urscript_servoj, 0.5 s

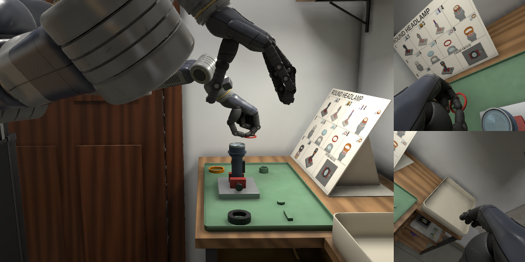R joints 41 103 -55 111 79 -106 67, 433 -130 316, 0 0 -100, 100 0 0, 96, tips 15 -12 123, 21 106 124, 4 106 125, -13 107 122, -28 104 102. L joints 74 83 -83 112 56 -76 54, 485 328 146, 1 0 -100, -96 -28 -1, 0, tips 17 -38 106, 19 -52 108, 6 -45 63, -10 -42 56, -22 -42 51. Torso joints 544. Base. Camera 357 -712 372, -1 98 -19, 100 1 -2
servoj([0.7196, 1.7893, -0.9528, 1.9460, 1.3807, -1.8460, 1.1612]) # right
rq_move(0) # right
set_thumb([0.015, -0.012, 0.123]) # right
set_index([0.021, 0.106, 0.124]) # right
set_middle([0.004, 0.106, 0.125]) # right
set_ring([-0.013, 0.107, 0.122]) # right
set_little([-0.028, 0.104, 0.102]) # right
servoj([1.2983, 1.4422, -1.4482, 1.9495, 0.9700, -1.3296, 0.9465]) # left
rq_move(255) # left
set_thumb([0.017, -0.038, 0.106]) # left
set_index([0.019, -0.052, 0.108]) # left
set_middle([0.006, -0.045, 0.063]) # left
set_ring([-0.010, -0.042, 0.056]) # left
set_little([-0.022, -0.042, 0.051]) # left
set_torso([0.544])
set_base([0.000, 0.000, 0.0000])

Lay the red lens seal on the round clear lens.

servoj([0.7187, 1.7927, -0.9494, 1.9423, 1.3834, -1.8482, 1.1598]) # right
servoj([1.2025, 1.4832, -1.4414, 2.1501, 0.9433, -1.5312, 1.2571]) # left
set_thumb([0.019, -0.045, 0.103]) # left
set_index([0.020, -0.046, 0.104]) # left
set_ring([-0.010, -0.042, 0.057]) # left
set_torso([0.542])
